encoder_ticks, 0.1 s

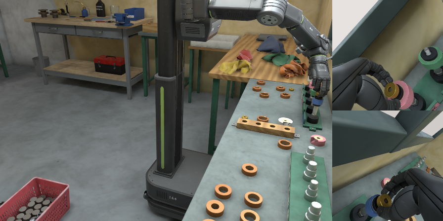R joints 95 9 -129 66 81 -81 133, 610 -153 142, 0 -1 -100, 30 -95 1, 19, tips 12 24 104, 20 56 105, 5 56 106, -9 36 47, -18 35 43. L joints 90 22 -115 85 51 -47 75, 609 47 142, 0 0 -100, -98 20 -1, 31, tips 13 -17 104, 20 -61 105, 6 -61 105, -8 -34 55, -18 -33 50. Torso joints 778. Base. Camera 442 -1351 563, -35 83 -43, 92 39 0
3128,2147,575,2796,2973,1130,3559,19,12,24,104,20,56,105,5,56,106,-9,36,47,-18,35,43,3068,2297,737,3014,2633,1516,2902,31,13,-17,104,20,-61,105,6,-61,105,-8,-34,55,-18,-33,50,778,0,0,2048

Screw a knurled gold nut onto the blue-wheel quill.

3161,2193,557,2907,2889,1213,3492,21,12,24,104,20,58,105,5,58,106,-9,36,47,-18,34,43,3067,2297,737,3014,2633,1516,2903,31,13,-17,104,20,-61,105,6,-61,105,-8,-34,55,-18,-33,50,778,0,0,2048
